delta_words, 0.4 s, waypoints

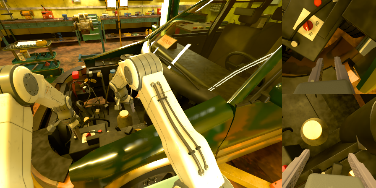R -92 575 586, 9 96 26, 95 -1 -30, 80. L -351 619 416, 0 100 0, 83 0 -55, 22. Camera 1516, 0 61 79, 100 0 0

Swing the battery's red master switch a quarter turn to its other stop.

done
